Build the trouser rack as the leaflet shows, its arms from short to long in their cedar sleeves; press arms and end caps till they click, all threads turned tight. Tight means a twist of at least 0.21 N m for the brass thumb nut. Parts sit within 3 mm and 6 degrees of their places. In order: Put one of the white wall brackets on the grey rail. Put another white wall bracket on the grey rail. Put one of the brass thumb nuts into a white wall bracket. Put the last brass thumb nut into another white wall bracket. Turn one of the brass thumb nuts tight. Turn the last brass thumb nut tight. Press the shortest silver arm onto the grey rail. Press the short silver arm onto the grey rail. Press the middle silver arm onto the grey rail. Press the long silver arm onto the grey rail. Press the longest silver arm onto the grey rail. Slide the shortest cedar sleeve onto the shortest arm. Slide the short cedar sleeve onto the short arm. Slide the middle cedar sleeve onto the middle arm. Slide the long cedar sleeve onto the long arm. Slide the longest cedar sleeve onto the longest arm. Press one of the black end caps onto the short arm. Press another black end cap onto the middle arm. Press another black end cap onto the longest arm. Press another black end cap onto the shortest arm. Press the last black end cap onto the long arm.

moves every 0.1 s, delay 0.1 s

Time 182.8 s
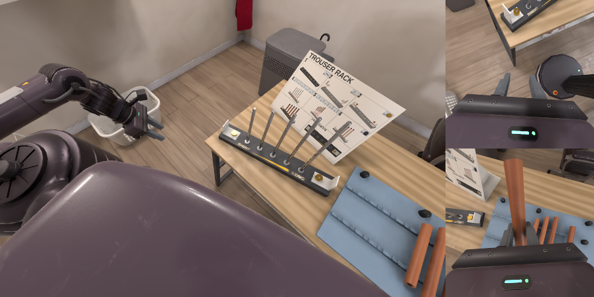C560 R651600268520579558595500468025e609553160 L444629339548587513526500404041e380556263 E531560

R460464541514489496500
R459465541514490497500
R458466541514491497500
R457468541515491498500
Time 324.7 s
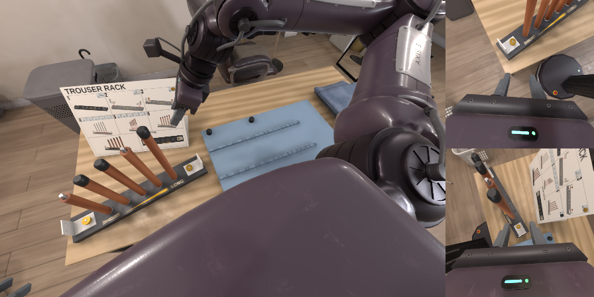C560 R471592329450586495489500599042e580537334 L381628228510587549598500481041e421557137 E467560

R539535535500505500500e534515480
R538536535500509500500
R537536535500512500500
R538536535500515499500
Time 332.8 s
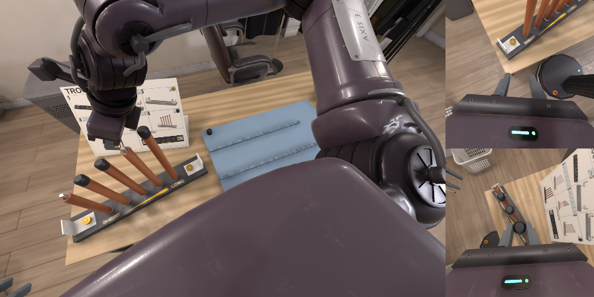C560 R436584302451587497494500600027e535523338 L381628228510587549598500481041e422557137 E467560

hold
hold
hold
hold
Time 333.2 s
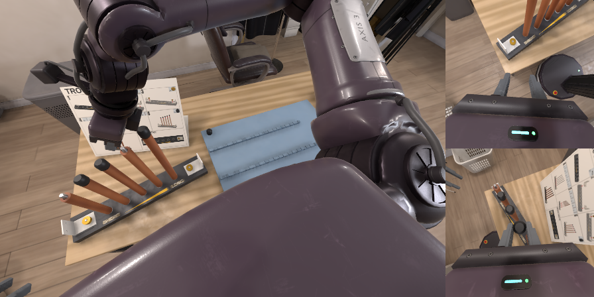C560 R436584301451587497493500600027e535523338 L381628228510587549598499481041e422557137 E467560

R502499501
R503499501
hold
hold
hold
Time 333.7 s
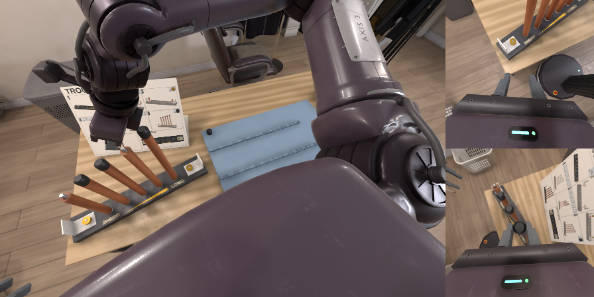C560 R436584302451587497494500600027e536523338 L381628228510587549598500481041e422557137 E467560

R501504500
R501507500499499500500
R501508500
R502508500500500501500
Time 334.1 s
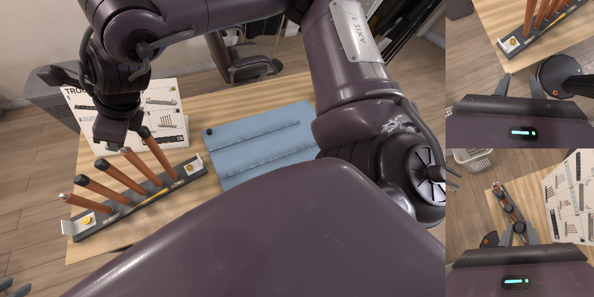C560 R436586302451587496493500600027e536524339 L381628228510587549598499481041e422557137 E467560

R502509500
R502508500
R501507500
R501506499
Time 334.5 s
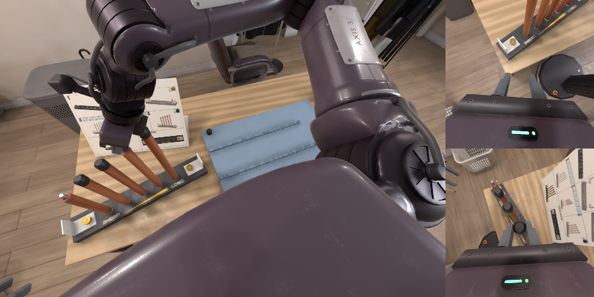C560 R436590302450587496493500600027e536526339 L381628228510587549598500481041e422557137 E467560

R502505499
R502504499
hold
hold
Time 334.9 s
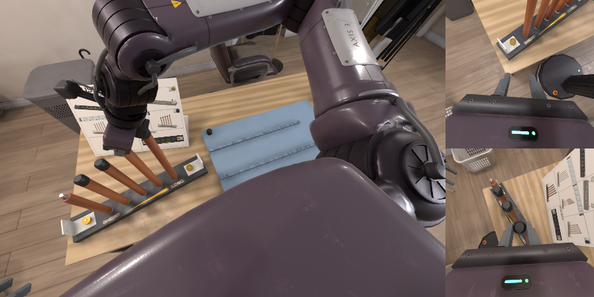C560 R436592302450587496493500600027e536528340 L381628228510587549598499481041e422557137 E467560

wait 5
R502503499
R502506499
R502507499
R502506499
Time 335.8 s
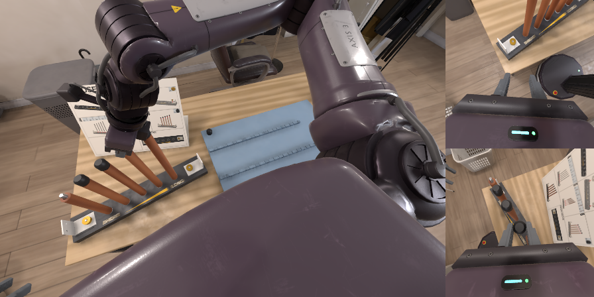C560 R436594302450587496493500600027e535529340 L381628228510587549598500481041e422557137 E467560

R502508499
R502510499
R502511499
hold
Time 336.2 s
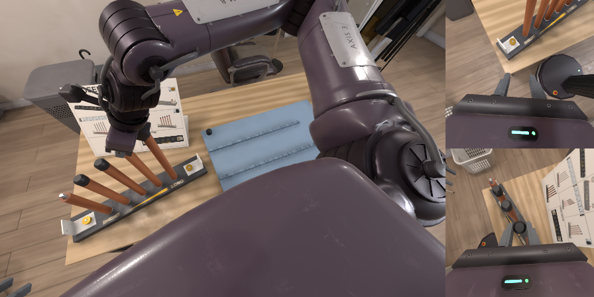C560 R435594302448586497493499600027e535530341 L381628228510587549598500481041e421557138 E467560

hold
R502507499
R502504499e497497499
R502500499
R502497499
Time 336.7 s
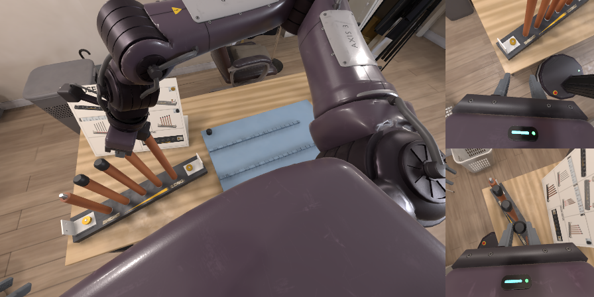C560 R436594302450586496493500600027e535529340 L381628228510587549598499481041e421557137 E467560

hold
R502497499
hold
hold
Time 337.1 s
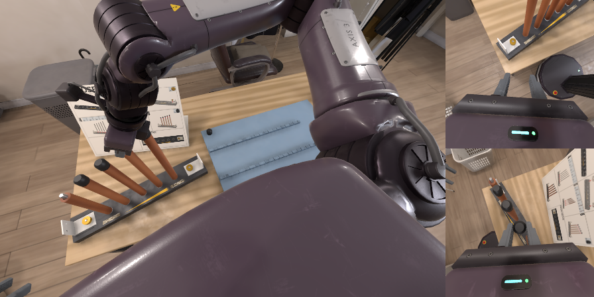C560 R436593302450587496493500600027e535528340 L381628228510587549598499481041e422557137 E467560

R502493499
R500487498
R491487493
R481490487
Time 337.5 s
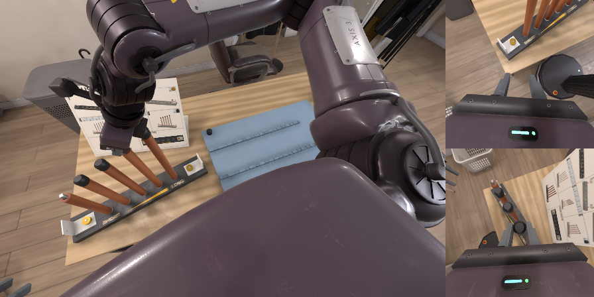C560 R435590301450587496493500600027e535527339 L381628228510587549598500481041e422557137 E467560

R470494481
R463498478e457493485
R461502477e456495482
R463504477e458498480
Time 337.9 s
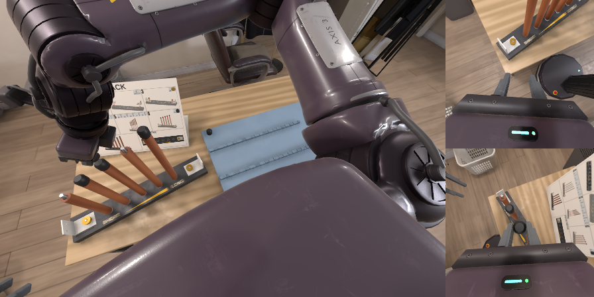C560 R419589291451587496493500600027e516523332 L381628228510587549598499481041e422557137 E467560

R464508476
R464512477
R466518479
R469524481
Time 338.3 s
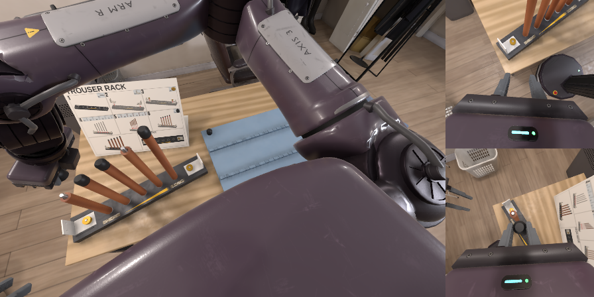C560 R404593282451587496493500600027e503525325 L381628228510587549598500481041e422557137 E467560

R478528486e475515483
R487529491e483513488
R494522496
R499514499
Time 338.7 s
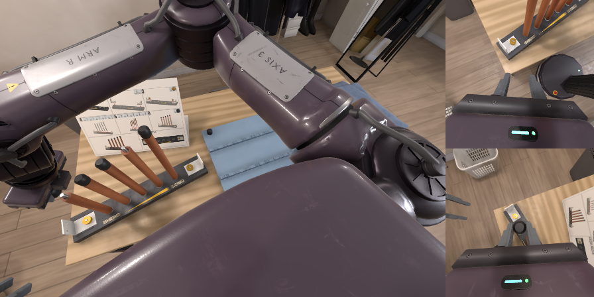C560 R395606276451587496493500600027e492532317 L382628228510587549598499481041e422557137 E467560

R502506500
R502502499
hold
hold
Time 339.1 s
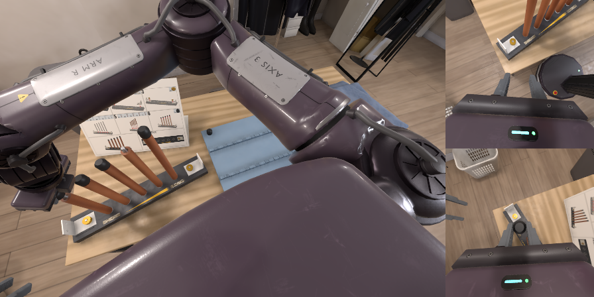C560 R395608276450587496493500600027e491533317 L381628228510587549598500481041e422557137 E467560

R502500501
R502501502
R501502502
R501504501
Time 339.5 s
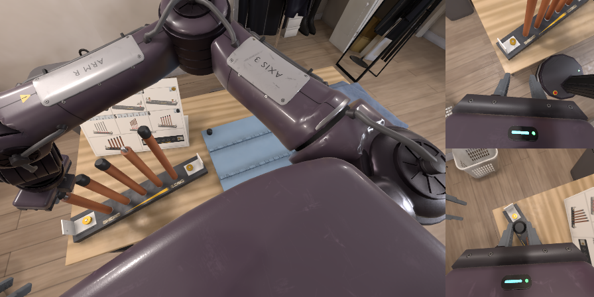C560 R395609276450587496493500600027e492533318 L381628228510587549598500481041e422557137 E467560

R502505499
R502504499
R501502500
hold
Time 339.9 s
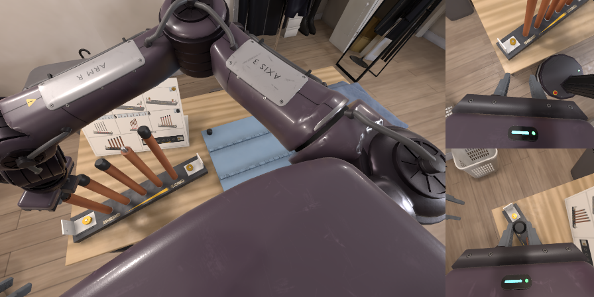C560 R395611276450587496493500600027e491534318 L381628228510587549598499481041e422557137 E467560

hold
hold
R502502500
R502505500
R502507500
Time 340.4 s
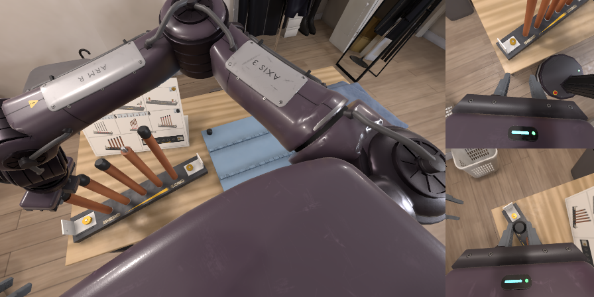C560 R395612277450587496493500600027e491535318 L381628228510587549598500481041e422557137 E467560

R502506500
R502509500
R502511500
hold
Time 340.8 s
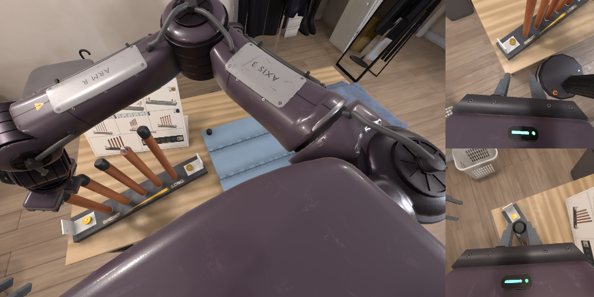C560 R394613277449586496493500600027e491536318 L381628228510587549598500481041e421558138 E467560

hold
R502507501
R502503501
R502500500501500498500
R502496500
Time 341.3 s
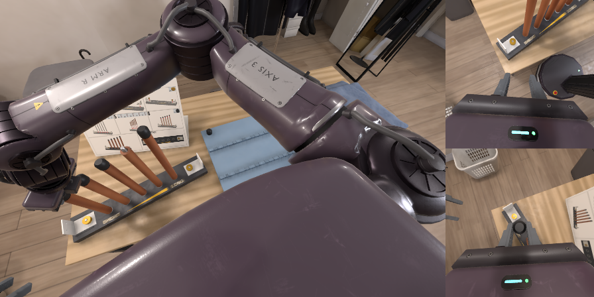C560 R394613277450586496493500600027e491536318 L381628228510587549598500481041e421557138 E467560

hold
hold
hold
hold
